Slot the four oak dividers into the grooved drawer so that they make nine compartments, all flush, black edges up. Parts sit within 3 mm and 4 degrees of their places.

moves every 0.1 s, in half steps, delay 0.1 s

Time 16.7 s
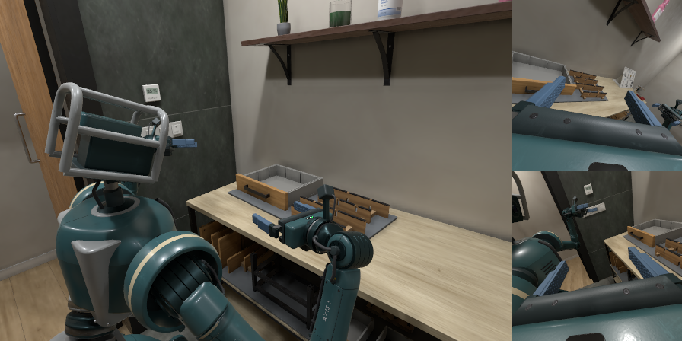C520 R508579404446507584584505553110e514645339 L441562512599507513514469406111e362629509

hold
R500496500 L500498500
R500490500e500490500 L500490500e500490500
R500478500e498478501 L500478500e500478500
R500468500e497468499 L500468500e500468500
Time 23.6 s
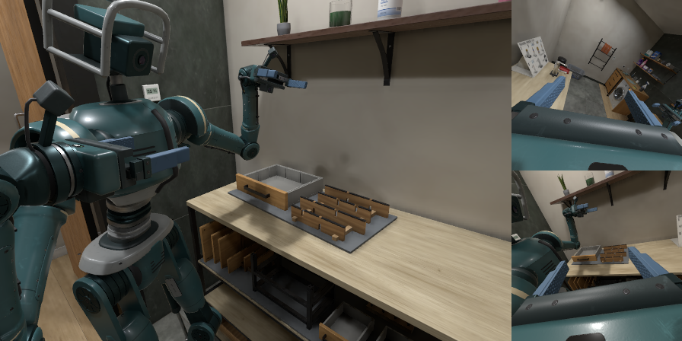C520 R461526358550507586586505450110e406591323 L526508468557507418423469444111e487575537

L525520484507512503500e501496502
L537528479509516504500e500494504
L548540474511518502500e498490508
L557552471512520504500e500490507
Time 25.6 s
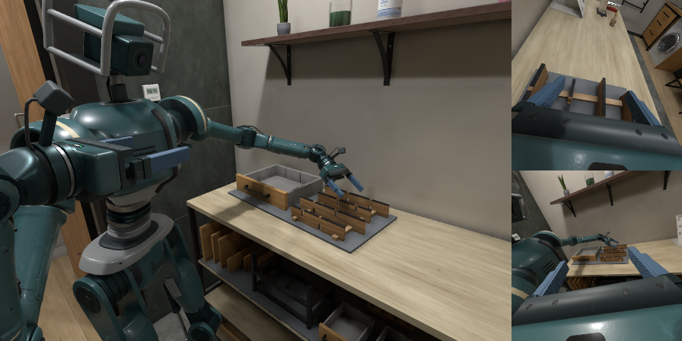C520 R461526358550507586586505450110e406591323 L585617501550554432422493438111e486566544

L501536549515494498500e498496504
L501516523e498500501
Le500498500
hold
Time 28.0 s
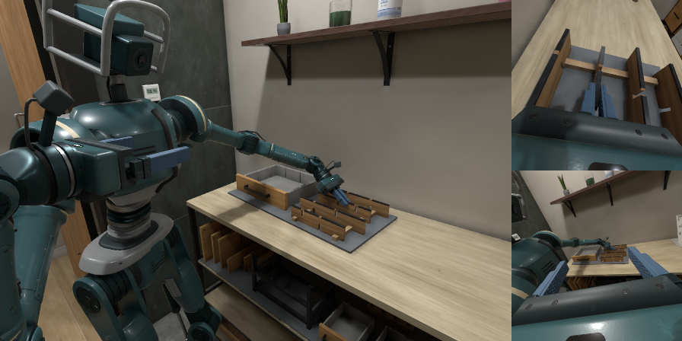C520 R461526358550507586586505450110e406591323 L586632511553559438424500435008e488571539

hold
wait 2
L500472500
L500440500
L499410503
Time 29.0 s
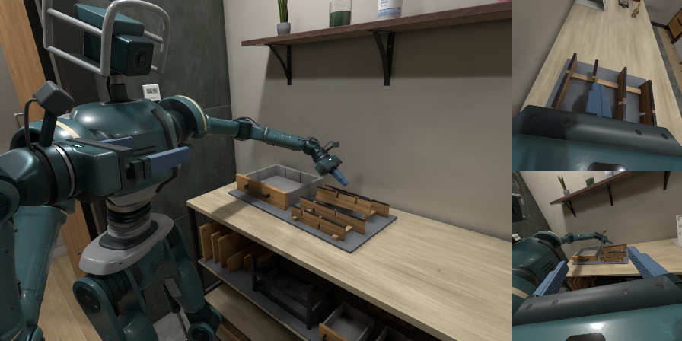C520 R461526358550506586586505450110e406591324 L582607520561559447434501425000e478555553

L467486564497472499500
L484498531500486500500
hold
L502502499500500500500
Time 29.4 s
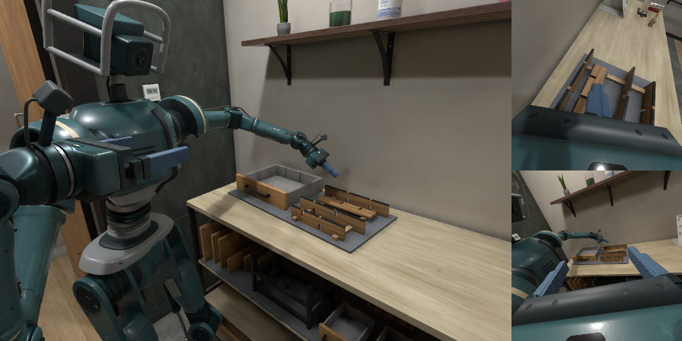C520 R461526358550506586586505450110e406591324 L578606526566559453442500419000e472548558

hold
hold
L507508496506504506540
L512518490513508513540
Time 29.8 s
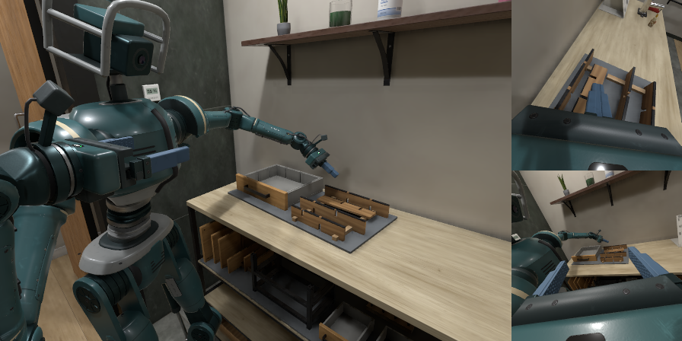C520 R461526358550507586586505450110e406591323 L579608526563562453440501420005e473549558

L519526485518512521540
L524532485523514525540
L526534486523514525540
L525538487525514524540
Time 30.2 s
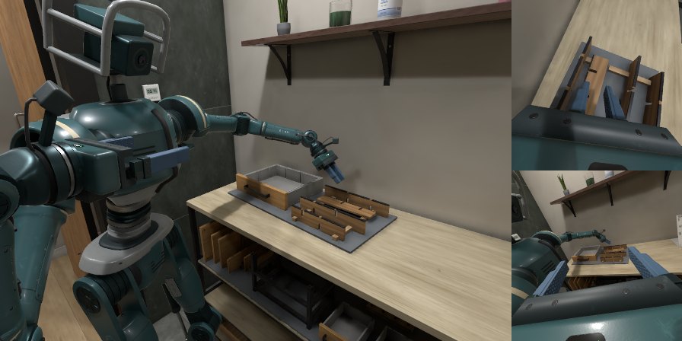C520 R461526358550507586586505450110e406591323 L584615523546578458432501427041e483556550

L521542489522512524500
L520544490520510520500
L513540491514508515500
L507532496509504506500
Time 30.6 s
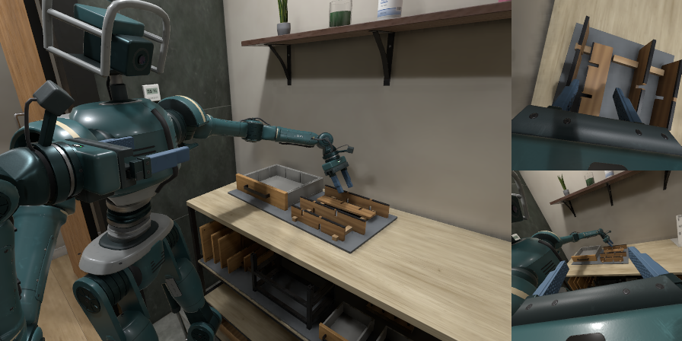C520 R461526358550507586586505450110e406591323 L587623520532588466427500432068e496559537

L503520501504502502500
L501510502
hold
hold
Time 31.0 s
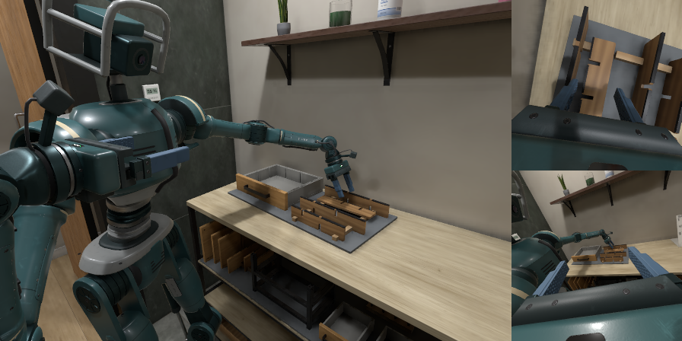C520 R461526358550507586586505450110e406591323 L588625521531589466427500432068e497560534

hold
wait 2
L499524498500498500500
L496548498
L496560498
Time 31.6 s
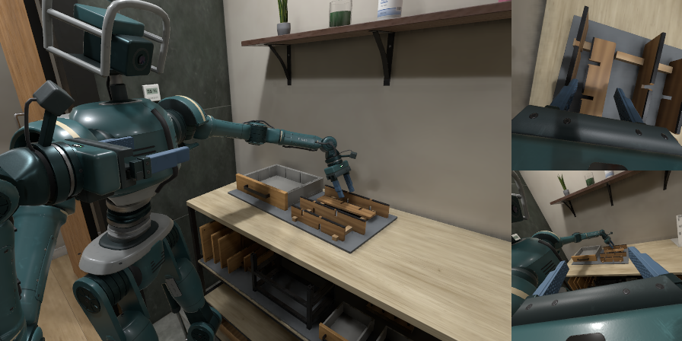C520 R461526358550507586586505450110e406591323 L587629520532589467427500432068e497563533

L500554500
L499542498
L500526500
L501514502
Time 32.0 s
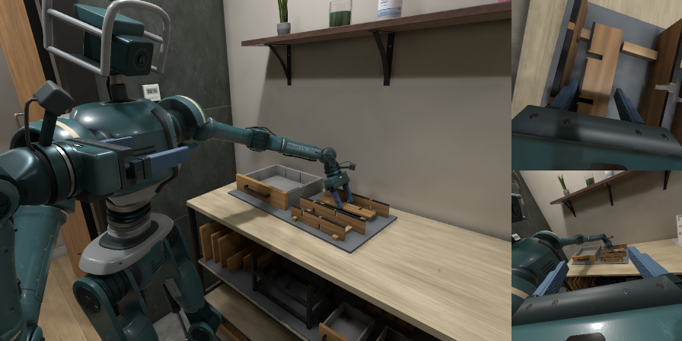C520 R461526358550507586586505450110e406591323 L587639520532589467427500431068e499567528

L502508499
hold
L500500500
L500500500501500502460
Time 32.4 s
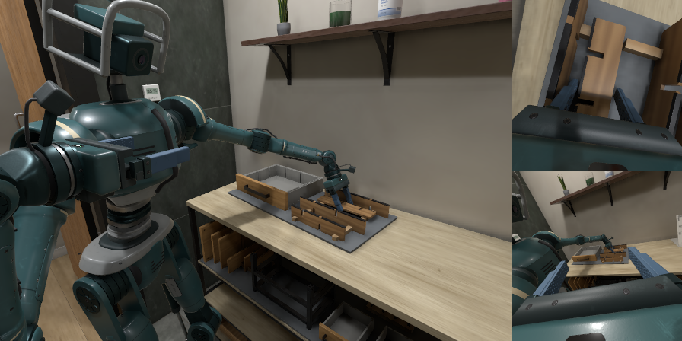C520 R461526358550507586586505450110e406591323 L587640520532589467427500431068e500567526

L500500500501500502460
L500500500500500500460
L498500501500500500460
L498500501500500500490
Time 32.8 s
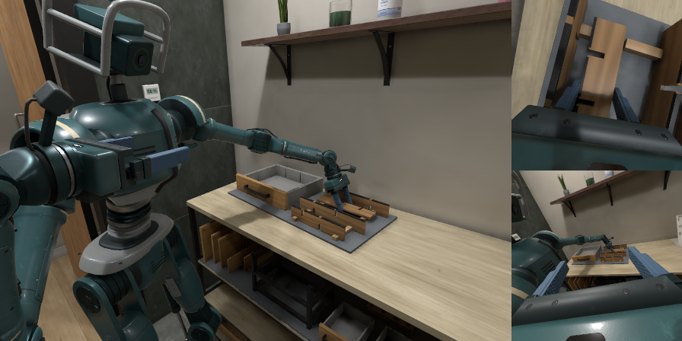C520 R461526358550507586586505450110e406591323 L587640520531589467427500431058e500567526

L500500500500500500490
L500500500500500500490
hold
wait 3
R514514515504498510460 L500470500
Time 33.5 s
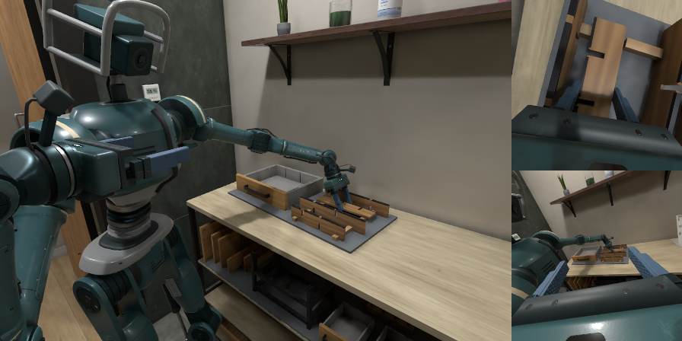C520 R461526358550507586586505450110e406591323 L587640520531589467427500431058e500567526

R530528533509498518460 L500438500
R544540548513496527460 L499410503
R552548555515496531460 L500394500
R555552557514496534460 L500386500
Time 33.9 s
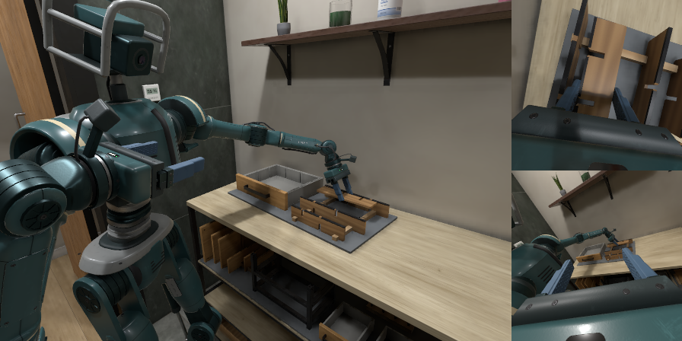C520 R470533367546508588585524453081e406594326 L587623520531589467427500431058e496559536

R556552559515496535460 L499386498
R555550560515496535500 L499388498
R558552561515496535500 L498386497
R558552561515496535500e530514521 L484394482500508500500
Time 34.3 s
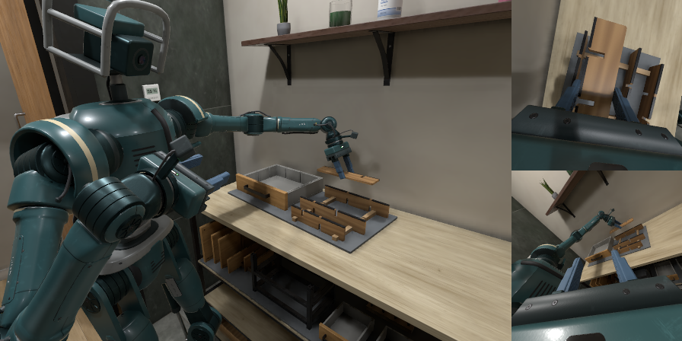C520 R481545380541510591577550460045e409595328 L587599520531589467427500431058e494550541

R558550558517496534500e535516525 L464412462500520500500
R556550559517496534500e536516527 L445440440500530500500
R558550558515496535500e539514527 L431468425498536501500
R558550558514496536500e541514531 L427488419498540501500
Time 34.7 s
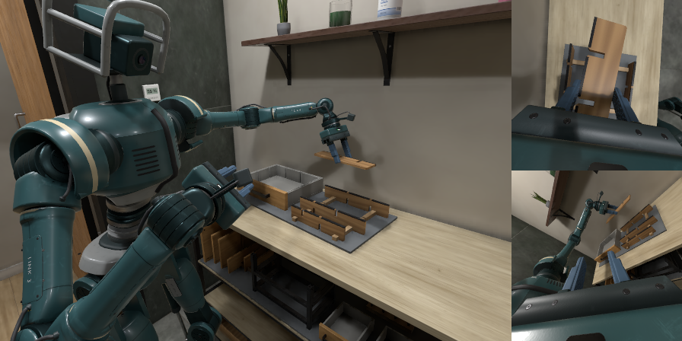C520 R493555393535509593562572470041e417599334 L577585509525589462416501446058e490546546

R559550560516498537500 L423498416498540501500
R559552560516496537500 L421502417499540503500
R558550558515496535500 L422502419498540501500
R559552560515496535500 L424502418498542501500
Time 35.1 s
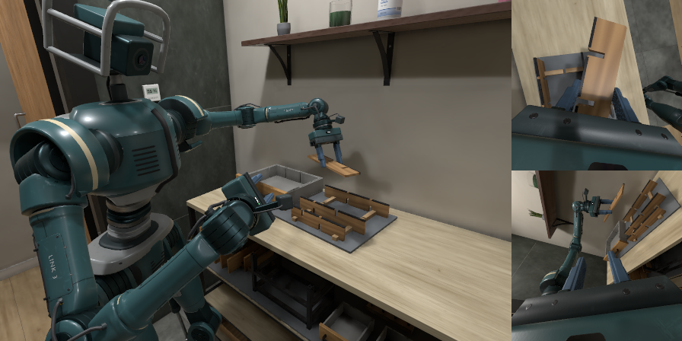C520 R507568407529506595539590482041e426601342 L559585489512589456403501476058e487546548

R559550560515496535500 L422502419498542501500
R559550560515496535500 L422500419498542501500
R558548558514496534500 L426500421499540503500e512498490
R553544554513498532500 L430500428499536503500e516502485
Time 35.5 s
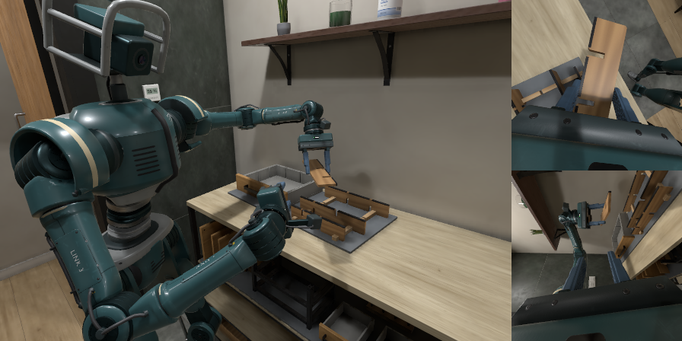C520 R519578420524502597515599494041e435602352 L543585472498589455400500505058e489547547

R547540548511498529500 L438500435500532500500e519506481
R534530535510498522500 L453502452500524500500
R521518522504498514500 L470500467498516501500
R514510510503500508500 L482498483498510501500
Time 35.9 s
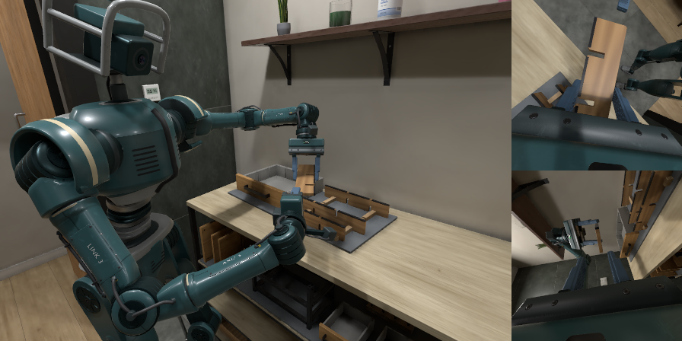C520 R525584426522500597501600499041e441601359 L535585463490589455402500521058e492548544

hold
L499500498
R500500500
hold
hold
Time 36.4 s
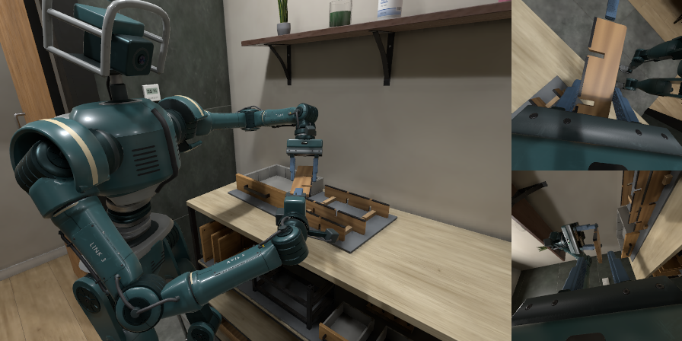C520 R526584427523500597500600500041e442601359 L534585462490589455402500522058e492548544

hold
R504500526500500500490
R512500552
R514500567
R514502567500502500500e518500543
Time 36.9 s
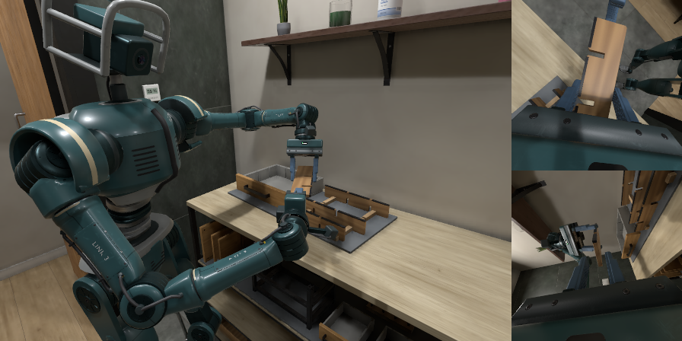C520 R527584434523500597500600500031e444601364 L534585462490589455402500522058e492549544

R511502550
R507500533
R504500517
R501502509
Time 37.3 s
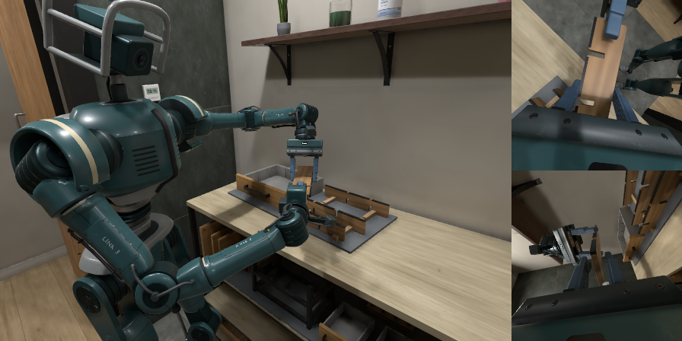C520 R529584443523500597500600500031e446601369 L534585463490589455402500522058e492549544

hold
hold
R500500500500500500469
hold
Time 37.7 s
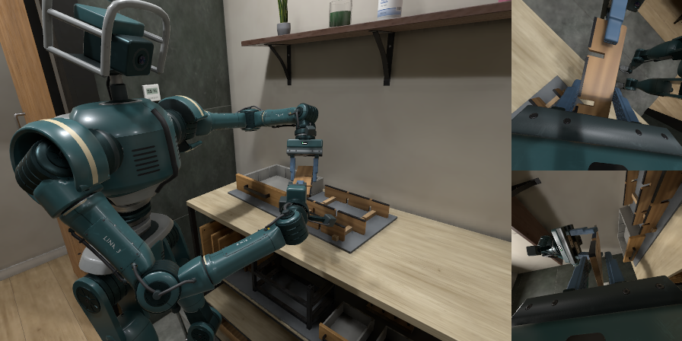C520 R529585444524500597500600500025e446601370 L534585462490589455402500522058e492549544

hold
hold
hold
hold
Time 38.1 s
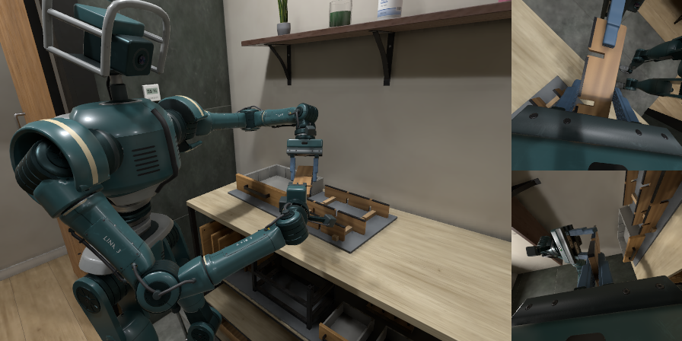C520 R529585444524500597500600500008e446601370 L534585462490589455402500522058e492549544

hold
hold
L500500500500500500517
hold
hold
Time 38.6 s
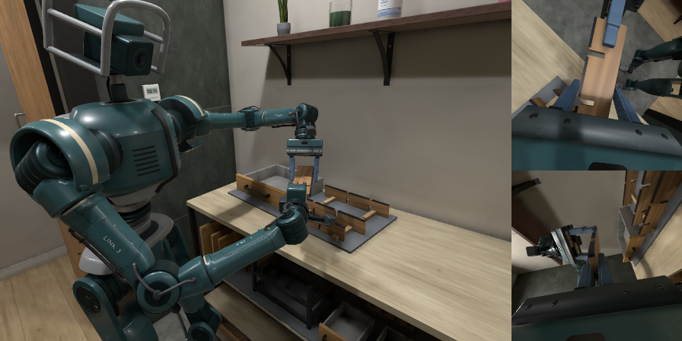C520 R529585444524500597500600500008e446601369 L534585463490589455402500522071e492549544

hold
hold
hold
L500474500
L499448498
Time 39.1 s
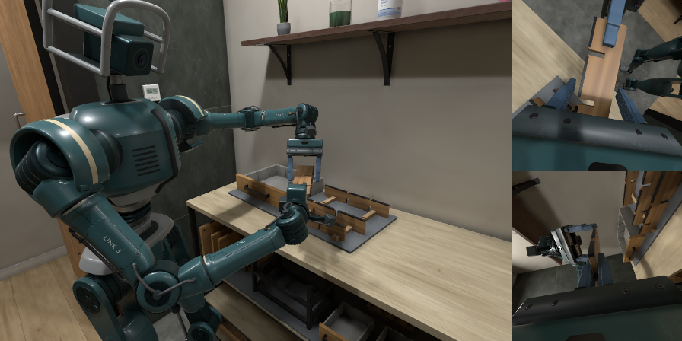C520 R529585444524500597500600500008e446601369 L534582463490589455402500522075e492548544

L498432497492500503500
R500500500499500498500 L498432494483500506500
R500500500498500489500 L497450492474500507500
R500502500496500479500 L495474489468500509500
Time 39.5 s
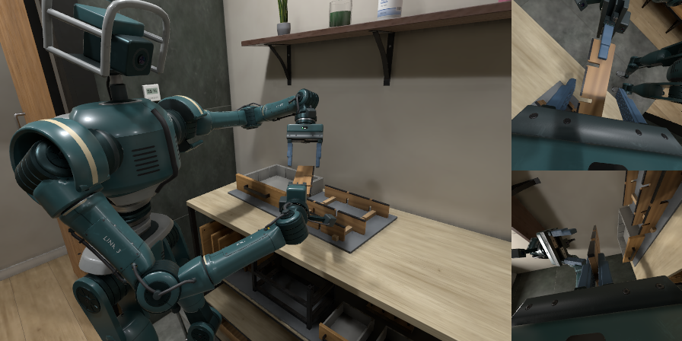C520 R529585444524500597505600498008e446601369 L533570461487581443402500522075e492546544

R500502500493500471500 L495492489465500508500
R500504500492500465500 L496500490465500508488
R500504500492500462500 L497512492469500508500
R500504500492500462500 L498522494475500506480
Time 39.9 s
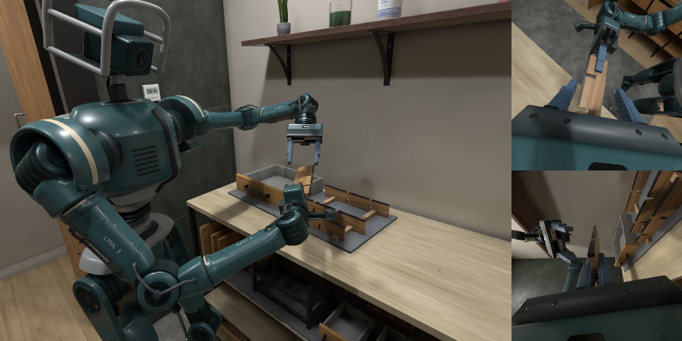C520 R529586444524500597527596493008e446601370 L533570459483566427402500522063e487549548

R500502500492500462500 L500526496483500504500
R500504500491500460500 L499526498492500503485
R500504500492500462500 L499518498
R500502500491500463500 L499510498500500500500
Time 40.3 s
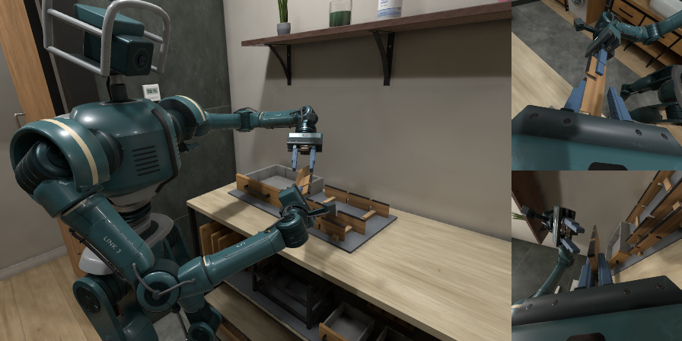C520 R529587444523500597553584488008e446601371 L533575459482560422403499522039e485550549

R500502500491500463500
R500504500491500460500e498504511
R500504500491500460500
R500504500492500462500
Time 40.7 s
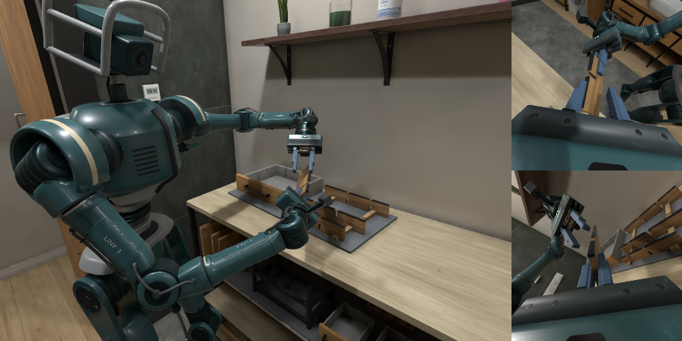C520 R529587444523500597576562482008e445602372 L533575459482560422403500522039e485551549

R500504500492500462500
R500506500492500462500
R500504500490500462500
R500504500491500463500
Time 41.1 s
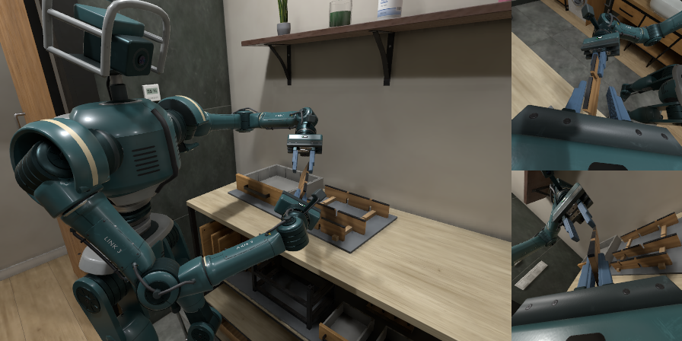C520 R529589444523499597589541479008e445602373 L533575459482560422403500522039e485551549

R500502500492500462500
R500504500492500462500
R500504500492500465500
R500504500492500469500
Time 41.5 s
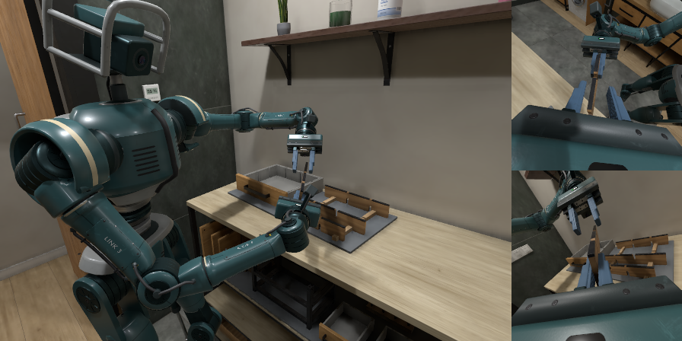C520 R529589444523499597596514478008e445602373 L533575459482560422403500522039e485551549

R500502500495500477500
R500502500498500485500
R500500500499500491500
R498500501500500496500
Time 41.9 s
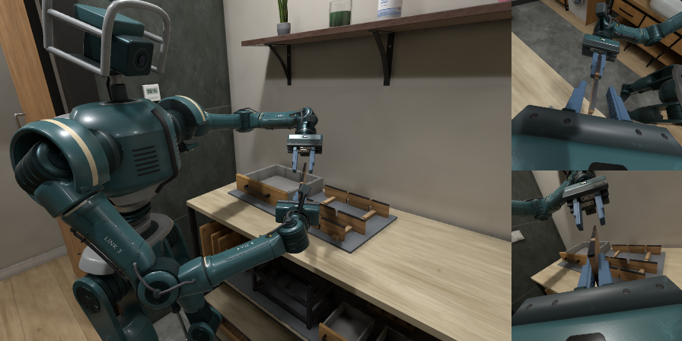C520 R529590444523499597597501477008e445602373 L533575459482560422403500522039e485551549

hold
R500500500
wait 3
L498512501500500500490
L497526502499498498500
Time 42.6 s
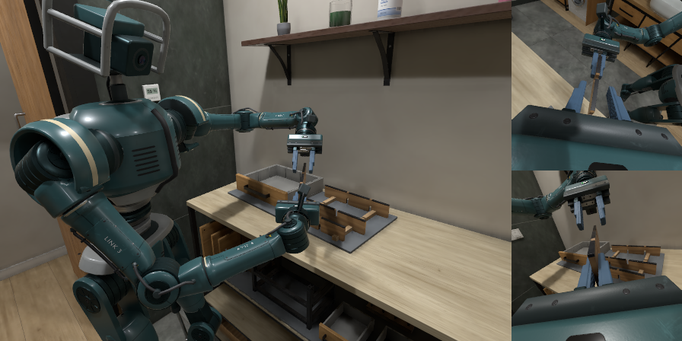C520 R529590444523499597597500477008e445602373 L533575458482560422403500522039e485551549

L497536502
L498536501
L500528500
L500518500
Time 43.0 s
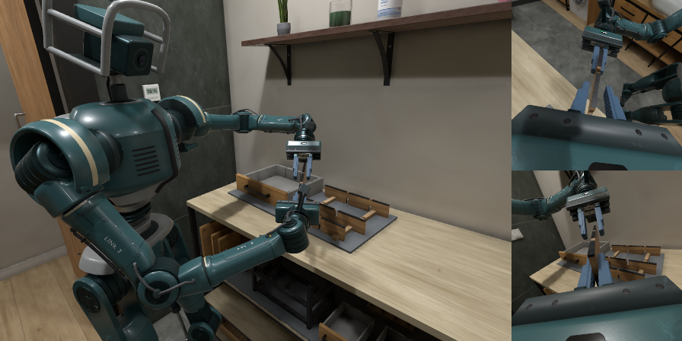C520 R529590444523499597597500477008e445602373 L532583459483560422402500521029e484552550

hold
hold
L500500500500500500472
hold
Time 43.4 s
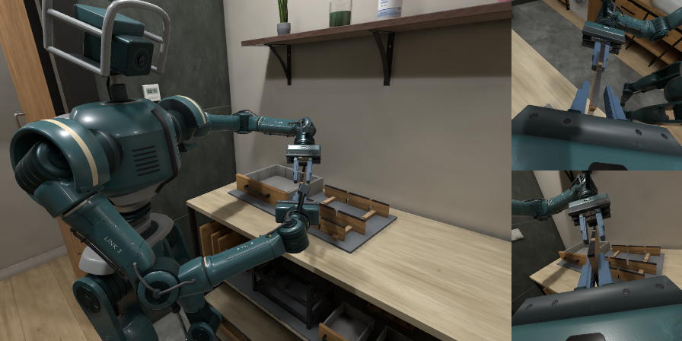C520 R529590444523499597597500477008e445602373 L532584459483560422402501521023e484552550

hold
hold
hold
hold
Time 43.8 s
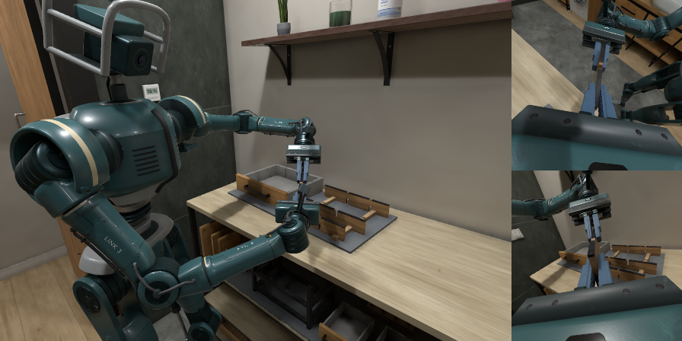C520 R529590444522499597597500478008e445602373 L532584459483560422402501521008e484552550

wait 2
R500500500500500500523
hold
R500500500
hold
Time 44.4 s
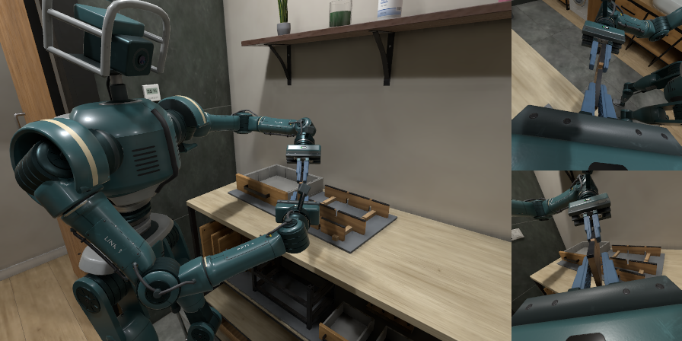C520 R529590444522499598598500478029e445602373 L532584459483560422402500521008e484552550

hold
hold
R496500486500500500530
R491500460e486508485
R485502431
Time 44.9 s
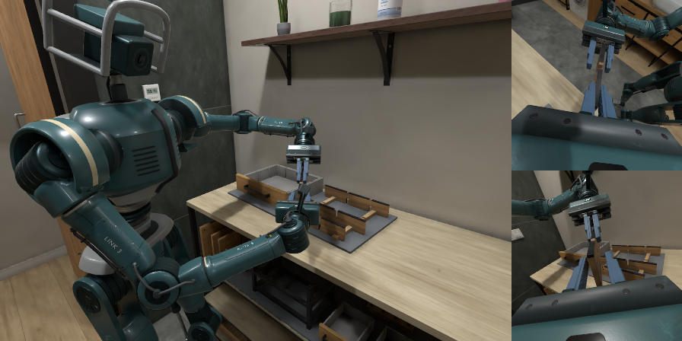C520 R529590440522499597597500478046e444603372 L532584459483560422402500521008e484552550

R478502410
R475502397
R477502396
R477502401
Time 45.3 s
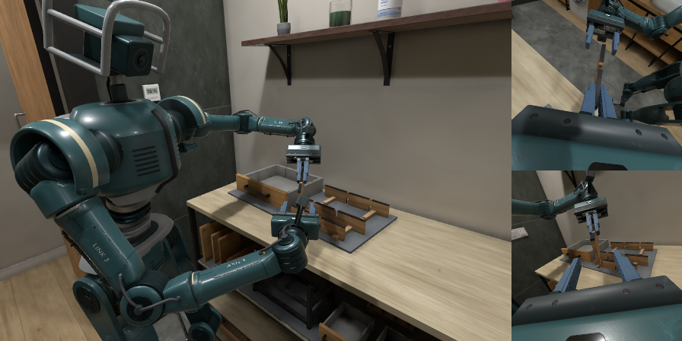C520 R525590423523499597597500477061e438604361 L532584459483560422402500521008e484552550

R479502411
R483502428
R489500450
R493500471
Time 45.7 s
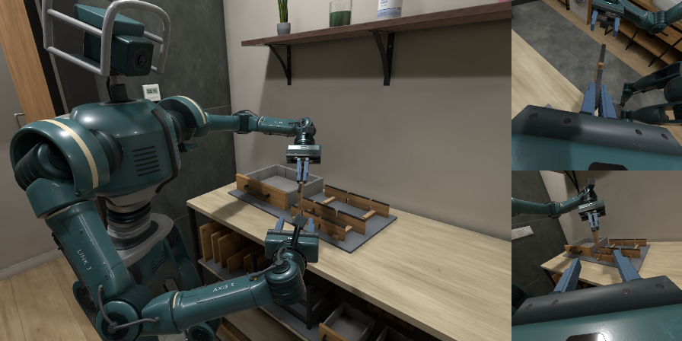C520 R521590404523499597597500477061e434603353 L532584459483560422402500521008e484552550

R497500488
hold
hold
hold
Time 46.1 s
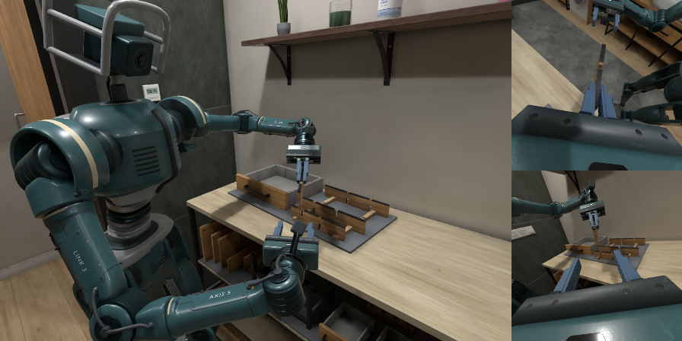C520 R520590403522499597597500478061e434603352 L532584459483560422402500521008e484552550

L500502519500490500500
L502504541500480500500
L503506560500470500500
L502508570500464500500
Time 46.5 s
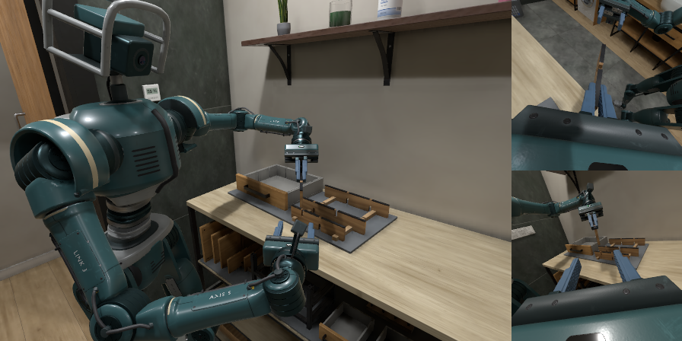C520 R520590403522499597597500478061e434603352 L533585466493560420400500509008e477548556

L503510576500462500500
L504510578500462500500
L504510578500462500500
L503510579500462500500
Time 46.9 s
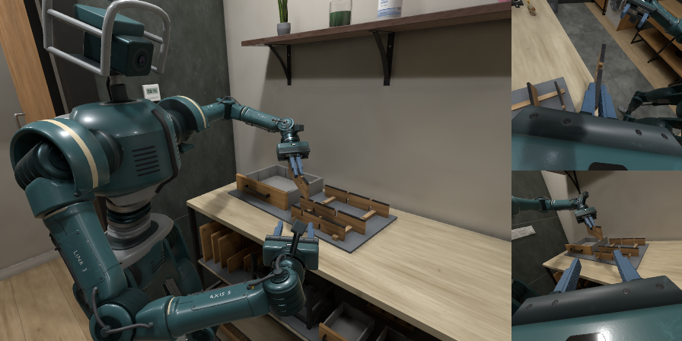C520 R520590403522499597597500478061e434603352 L533587482516560422402501480008e462535563

L500510578501462502500e438452514
L502510577501462502500
L502508577500462500500
L501510580500462500500
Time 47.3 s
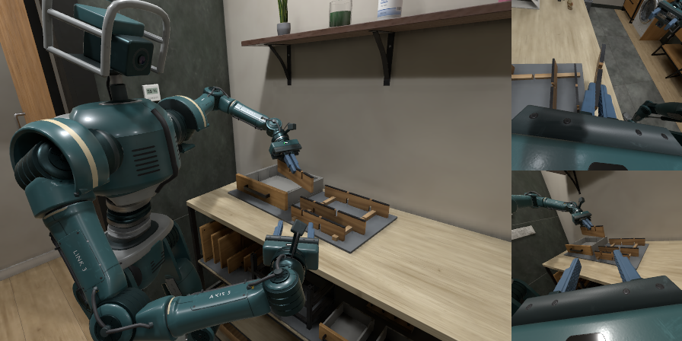C520 R520590403522499597597500478061e434603352 L533589501539560431413500451008e449526565

L499510577500462500500
L498510579500462500500
L497508578500462500500
L497508578500462500500
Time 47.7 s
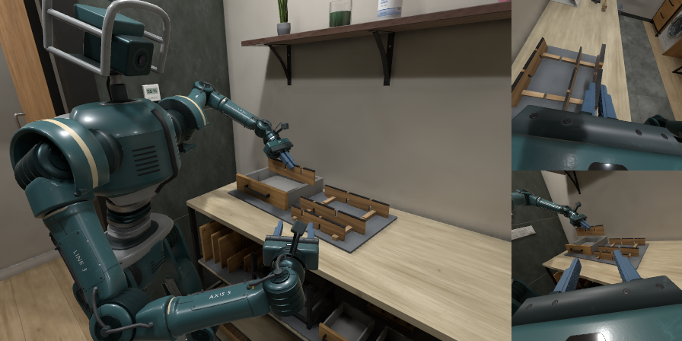C520 R520590403522499597597500478061e434603352 L533591518557560444430500429008e439521565

L496510576500462500500
L496510579500460500500
L493510575500462500500
L492510576501462502500
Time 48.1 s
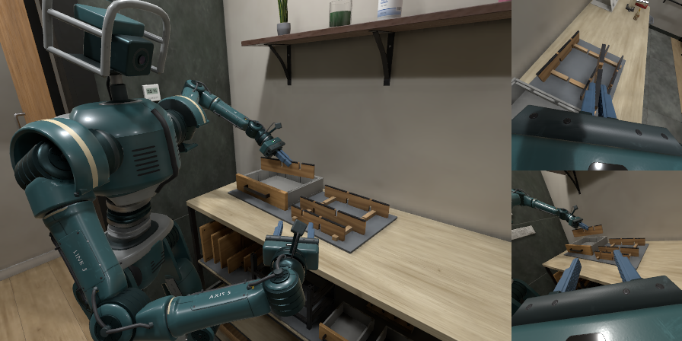C520 R520590403522499597597500478061e434603352 L531593532569560460450500414008e431520564

L492510576501462502500
L491510575500462500500
L489510576502462499500
L486510575500460500500
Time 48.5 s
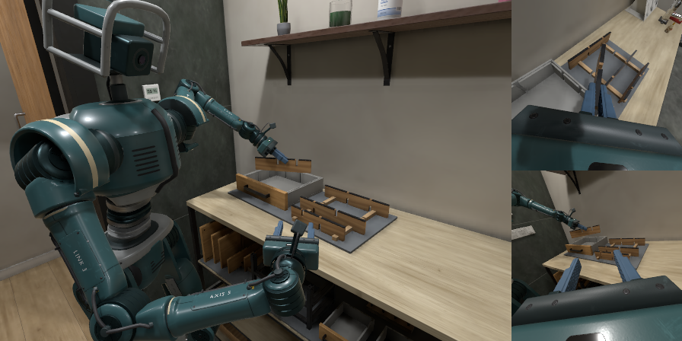C520 R520590403522499597597500478061e434603352 L529596550578560483479500402008e425519563

L485508573500462500500
L485510573500462500500
L486510575501460502500
L483510575501460502500
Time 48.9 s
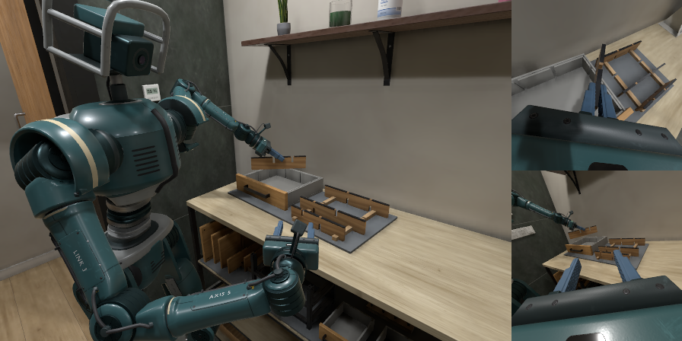C520 R520590403522499597597500478061e434603352 L526597564580560503504500400008e423518562

L482508573500462500500
L481508571500462500500
L480510569500462500500
L479512571503462501500
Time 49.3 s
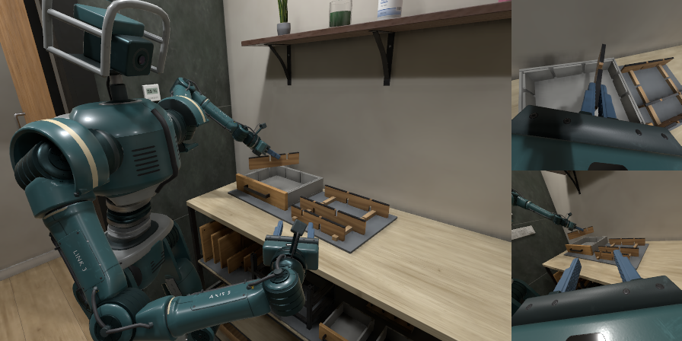C520 R520590403522499597597500478061e434603352 L521600581575560528535500406008e423517562

L479512571503462501500
L479514568500462500500e512506504
L479518563500464500500
L481524555500470500500
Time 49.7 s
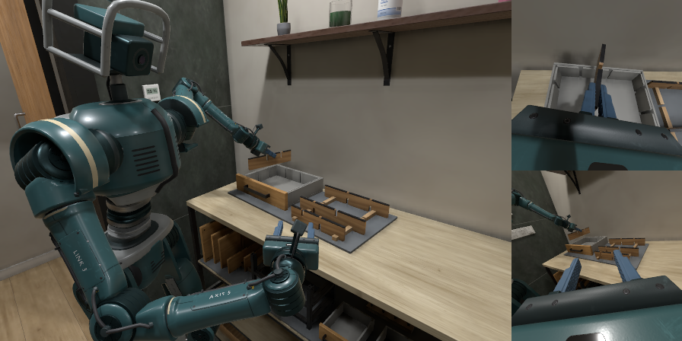C520 R520590403522499597597500478061e434603352 L517602594566560545556500417008e426518563

L487526539500478500500
L492526521500486500500
L496518509
L499508503
